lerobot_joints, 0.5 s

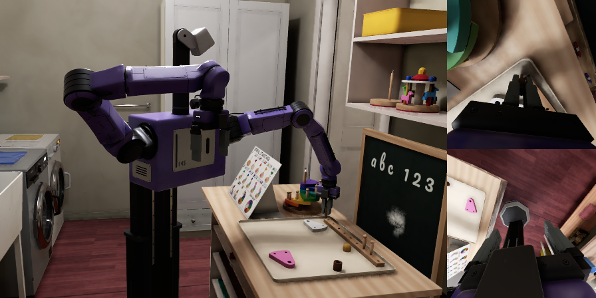R joints 151 47 61 114 -10 -114 95, 386 -175 1259, 0 0 -100, 0 -100 0, 94. L joints 117 44 -41 78 46 -43 -153, 295 680 852, 0 0 -100, 99 17 0, 14. Torso joints 830. Base. Camera 1171 -948 1505, -67 71 -21, 72 69 3
{"right_j1.pos": 151.4, "right_j2.pos": 47.4, "right_j3.pos": 60.6, "right_j4.pos": 113.8, "right_j5.pos": -9.5, "right_j6.pos": -114.5, "right_j7.pos": 94.7, "right_grip.pos": 100, "left_j1.pos": 116.5, "left_j2.pos": 43.9, "left_j3.pos": -40.7, "left_j4.pos": 78.3, "left_j5.pos": 46.2, "left_j6.pos": -43.2, "left_j7.pos": -152.7, "left_grip.pos": 15, "t1.pos": 829.6, "forward.pos": 0.0, "left.pos": 0.0, "turn_left.pos": 0.0}

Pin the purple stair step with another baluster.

{"right_j1.pos": 151.3, "right_j2.pos": 47.5, "right_j3.pos": 60.6, "right_j4.pos": 113.9, "right_j5.pos": -9.6, "right_j6.pos": -114.4, "right_j7.pos": 94.7, "right_grip.pos": 100, "left_j1.pos": 124.2, "left_j2.pos": 40.1, "left_j3.pos": -47.0, "left_j4.pos": 79.9, "left_j5.pos": 44.9, "left_j6.pos": -49.5, "left_j7.pos": -159.5, "left_grip.pos": 0, "t1.pos": 830.2, "forward.pos": 0.0, "left.pos": 0.0, "turn_left.pos": 0.0}
